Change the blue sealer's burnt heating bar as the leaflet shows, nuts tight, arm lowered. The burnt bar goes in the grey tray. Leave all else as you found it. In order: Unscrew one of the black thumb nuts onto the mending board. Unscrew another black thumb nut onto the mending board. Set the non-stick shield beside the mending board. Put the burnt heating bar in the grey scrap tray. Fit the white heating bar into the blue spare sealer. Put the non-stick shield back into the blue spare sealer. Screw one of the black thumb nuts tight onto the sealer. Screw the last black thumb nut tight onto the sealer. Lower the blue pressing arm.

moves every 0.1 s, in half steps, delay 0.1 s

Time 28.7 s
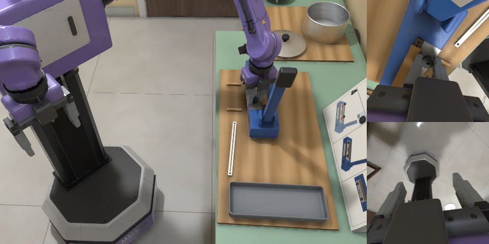C551 R426652362500600500426500432094e346573374 L545722449500600500408500461024e508605491

L500500500500342500500
L500500500500342500500
L500500500500342500500
L500500500500340500500
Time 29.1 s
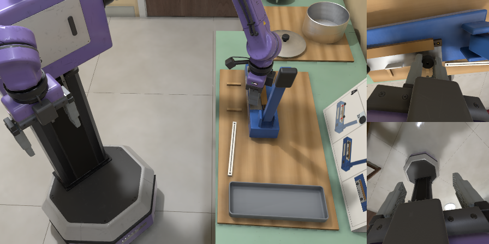C551 R426652362500600500426500432094e346573374 L545722449500600500462500407024e505600480

L500500500500340500500e478492440
L500500500500340500500
L500500500502342501500
L500500500502368501500
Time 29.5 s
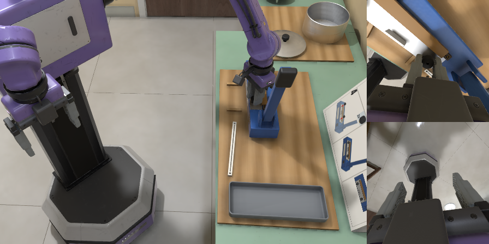C551 R426652362500600500426500432094e346573374 L545722449500600500558500419024e501599470

L500500500502416501500
hold
hold
L500500500500496500500
